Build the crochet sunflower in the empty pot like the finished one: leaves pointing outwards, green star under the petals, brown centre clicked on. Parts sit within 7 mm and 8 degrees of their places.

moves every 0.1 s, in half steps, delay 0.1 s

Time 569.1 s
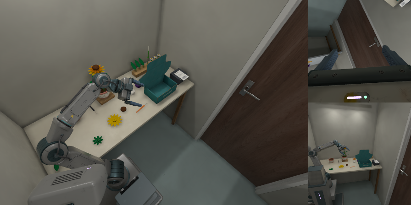C552 R495665388580557516503469595110e407663308

hold
R500498500
R500492500e500492500
R500482500e500482500
R502476499e500474500
R502470499e500468500
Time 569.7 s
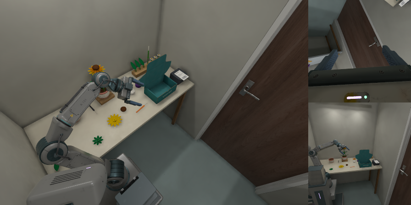C552 R495662388580557516503469595110e407661308

R500462500e500462500
R500452500e503458501
R500450500e504456501
R500454500e503456501
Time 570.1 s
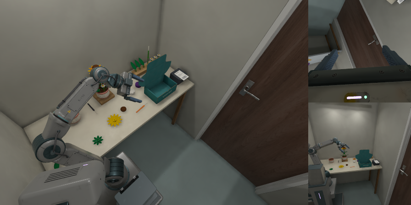C552 R495654388580557516503469595110e408653308

R500456500e500456500
R500458500e500458500
R500458500e500460500
R500458500e500460500
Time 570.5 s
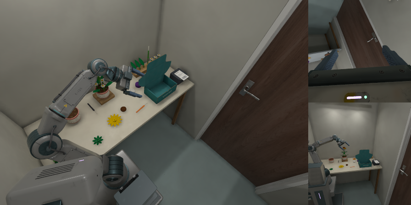C552 R495644388580557516503469595110e408644308

R500460500e500458500
R500460500e500458500
R501460502e500458500
R501458502e500458500
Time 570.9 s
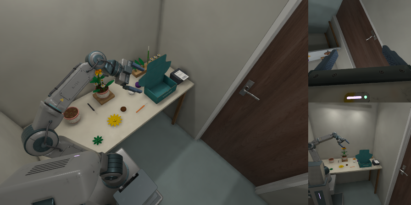C552 R495635388580557516503469595110e408635308

R500460500e500458500
R500458500e500458500
R500458500e500458500
R502460499e498460501
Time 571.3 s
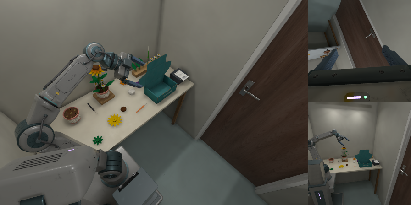C552 R495626389580557516503469595110e408626308

R500458500e500460500
R500458500e500460500
R500462500e500460500
R500460500e500460500
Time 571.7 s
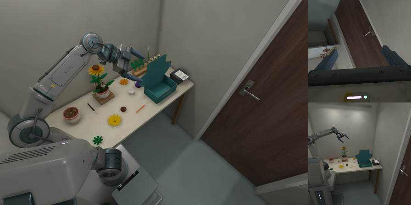C552 R495617388580557516503469595110e408617308

R500460500e500460500
R500460500e500460500
R500460500e500460500
R500460500e500460500
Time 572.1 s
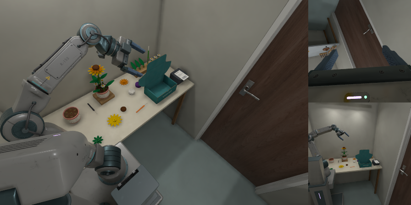C552 R495609388580557516503469595110e408608308

R500460500e500460500
R500460500e500460500
R500460500e500460500
R500462500e498460501
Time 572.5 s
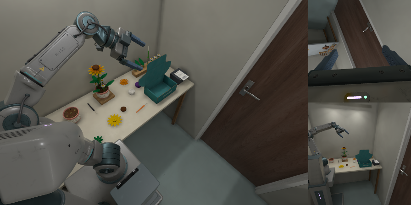C552 R495600388580557516503469595110e408600308

R500462500e498460501
R500462500e498460501
R502468499e497460499
R502476499e496468499
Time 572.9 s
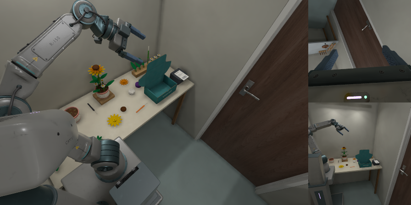C552 R495591388580557516503469595110e408591308

R500484500e497480499
hold
hold
hold
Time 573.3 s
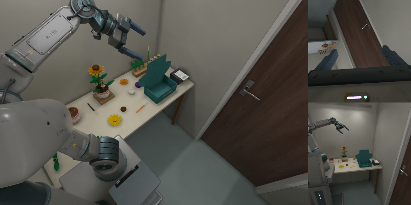C552 R495588388580557516503469595110e407586308

hold
hold
B495500502
B485500506
B472500512
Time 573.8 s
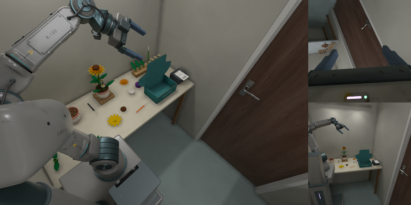C552 R495588388580557516503469595110e408586307

B460499518
B450499523
B442499524
B437499525
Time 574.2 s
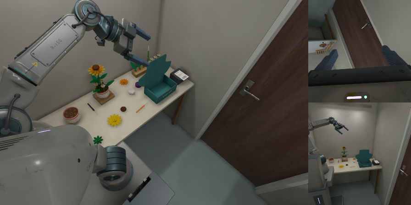C552 R502588378580557520499469595110e418586293

B436498527
B437498528
B439498525
B445499521
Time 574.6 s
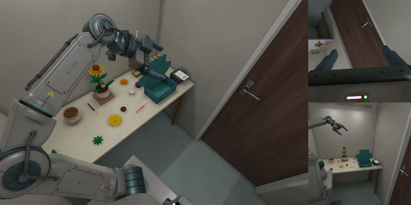C552 R515588361578557526491469595110e439586270

B453499518
B464499514
B475500510
B488500504
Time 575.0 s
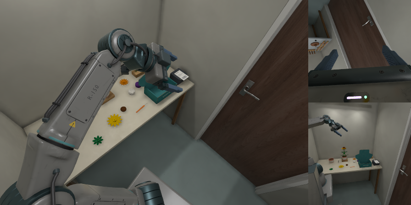C552 R526588349576557531485469594110e455586254

B497500494
B499500480
B497500460
R506498500 B494500445
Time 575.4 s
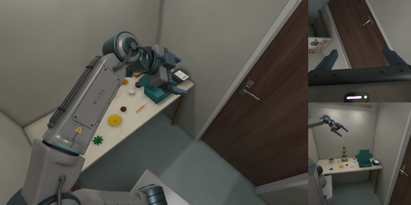C552 R530588347577557530487469594110e458586253

R506500500 B493500437
B493500437
B493500442
B495500454
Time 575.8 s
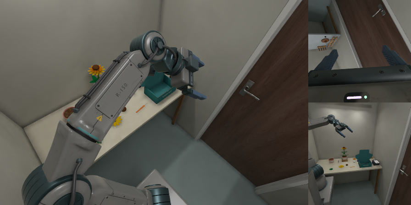C552 R549588343580557516503469595110e461586262

B497500472
hold
R496498501
hold
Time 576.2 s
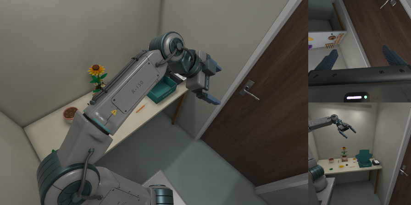C552 R559588339582557508513469594110e464586267

hold
hold
hold
hold
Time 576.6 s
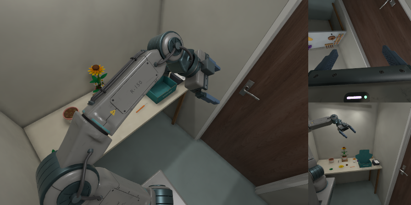C552 R558588339582557509512469594110e463586267

B501500497
B505500492
B509500484
B513500476
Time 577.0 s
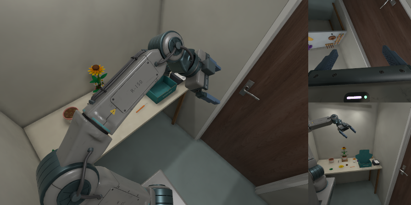C552 R558588339582557508513469594110e463586268

B518499469
B522499463
B525499458
R501500502 B529499453
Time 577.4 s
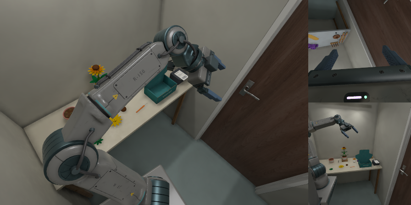C552 R562588342582557499522469592110e461586279

B533498447
B536498440
R501500502 B538498436
B541497432
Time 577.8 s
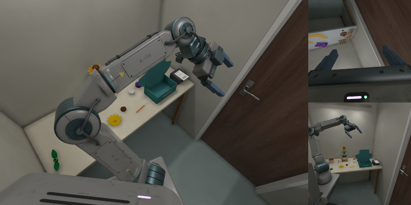C552 R569588347581557486538469587110e458586300

B543497427
B545497423
B547496422
B549496418
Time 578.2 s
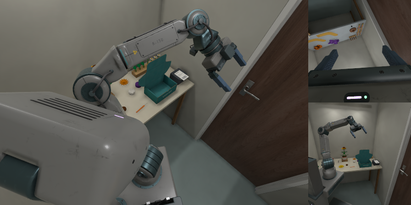C552 R579588351576557468556469577110e461586329

B549496418
B550496418
B550496416
B550496416
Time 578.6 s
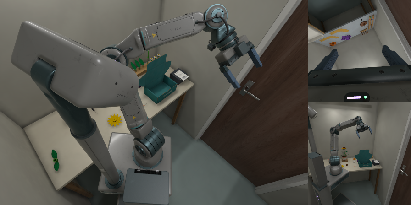C552 R591587352565557450573469560110e471586361

B549495417
B549496419
B548496422
B546496425
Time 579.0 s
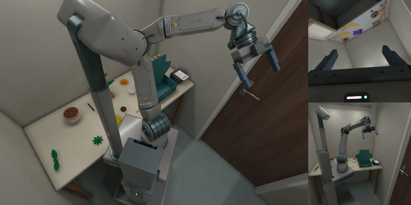C552 R604588351551557435586469540110e490586389

B543496426
B541496431
B539497437
B536497442
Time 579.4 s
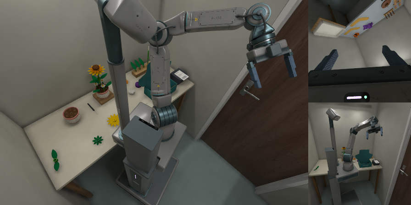C552 R614588346535557426593469520110e512586410

B533497446
B530497451
B526498460
R500500500 B522498468
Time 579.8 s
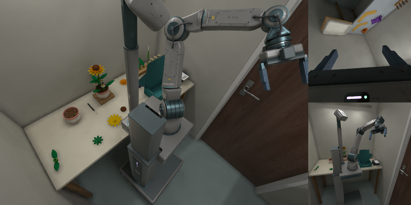C552 R621588342522557421595469504110e532586422

B518498474
B514499479
R500500500 B510499486
R498500501 B506499492
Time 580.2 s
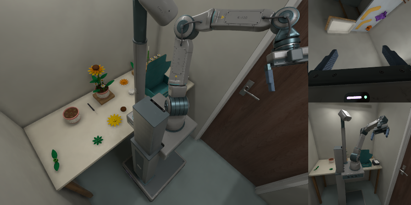C552 R624588340515557419595469496110e543586427

hold
hold
hold
hold
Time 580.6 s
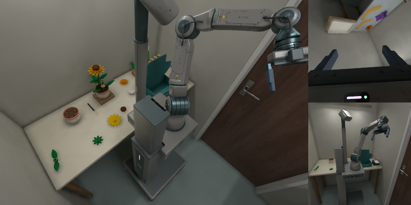C552 R625588340515557419595469496110e545586428

hold
B500500501
B501500506
B501500513
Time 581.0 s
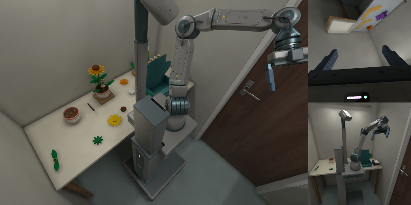C552 R625588340515557419595469496110e545586428

B502500521
B503500530
B505500537
R501500502 B505500544
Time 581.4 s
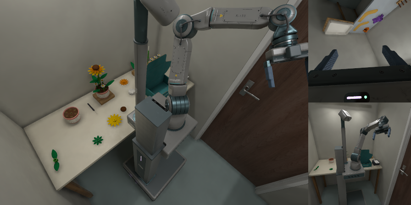C552 R627588347520557421595469502110e542586429

B506500550
B506500557
B507500563
R501500502 B508500569
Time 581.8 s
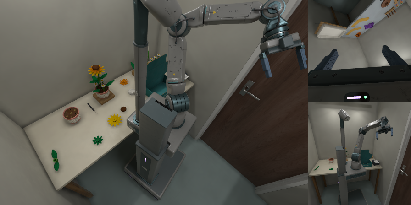C552 R630588363532557424594469516110e535586432

B509501573
B509501578
B510501582
B510501585
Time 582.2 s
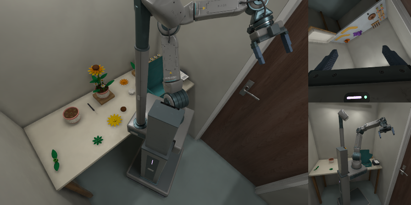C552 R631588386547557433588469535110e523586433

B510501587
B510501588
B511501589
B511501589
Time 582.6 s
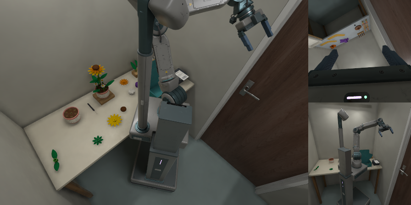C552 R625588413562557447577469556110e510586432

B510501588
B510501586
B510501583
B510501580
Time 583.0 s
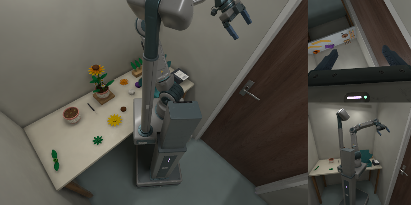C552 R613588438574557464560469573110e496586427

B509501577
B508501573
B508500567
B507500561
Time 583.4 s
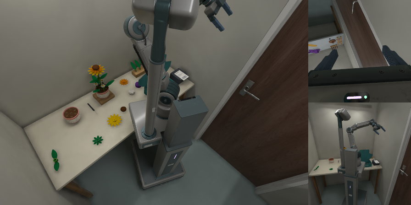C552 R597588456580557481543469585110e486586420

B507500555
B506500549
B505500541
B504500534
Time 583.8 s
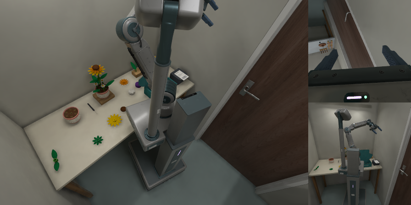C552 R584588467582557494529469591110e479586414

R502500499 B503500526
R502500499 B502500518
B502500510
hold
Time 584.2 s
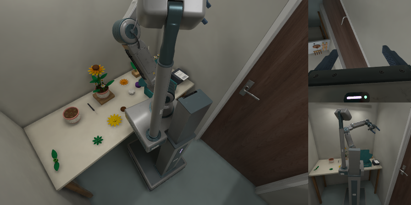C552 R578588471582557500522469592110e476586410

hold
hold
R501518515512492509460 B500500500
R500538536524482519460
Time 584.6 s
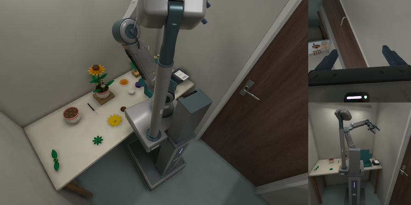C552 R577588472582558501522468592106e476586410

R496562554530472532460
R491578571529464541460e561466455
R481590583521462548467e580462467
R473596590515464550500e598458484
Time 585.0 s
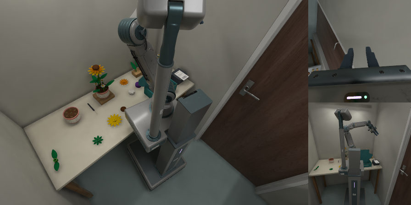C552 R576602485561573530512454588019e484581401

R461594592509468548500e607462502
R450590592503472544500e610468518
R437582592500478540500e611476531
R428572591498484537500
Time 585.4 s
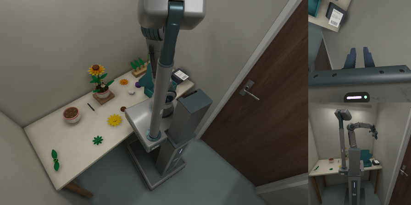C552 R566622505526586544509453588018e506573401

R419566584499492532500
R412562580499500528500
R407560573500510525500
R403562566501516527500
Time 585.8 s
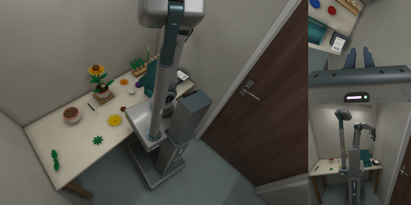C552 R549636522504590543517457589018e532571409

R401568556503522527500
R404576547502528525500
R408584535500534523500
R415592524500538523500
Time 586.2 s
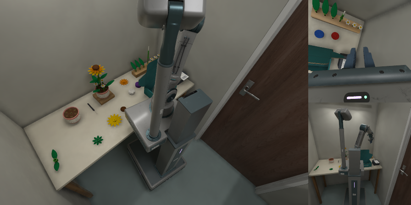C552 R528652534494589544540462583018e545575422

R422600513500540523500
R429604504499542522500
R439606496498544520500
R446606492498546518500
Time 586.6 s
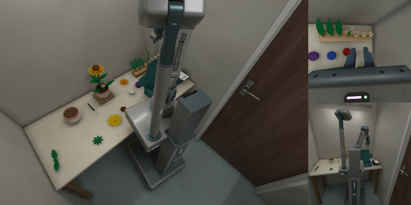C552 R511674536493589545569472567018e541579435

R451606488496544518500
R452606485495544517500
R455610482497546516500
R457610481497546516500
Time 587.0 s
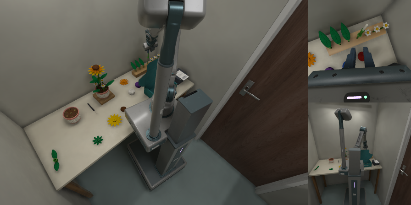C552 R501698533496590544590484541018e529583447

R462606482497544516500
R469598485496540514500
R478576493498528511500
R489554504499516509500
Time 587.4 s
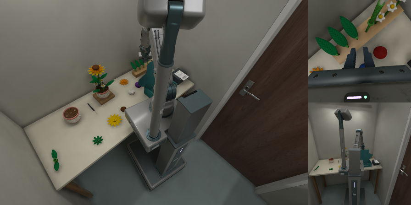C552 R493720530500591542599495512018e505592456

R497536510498508505500
R500526511
R501514508
hold
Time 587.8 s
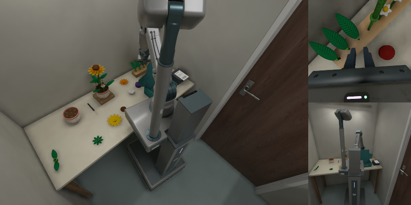C552 R492728532499591541600498507018e500599461

hold
hold
R498512505
R496526512
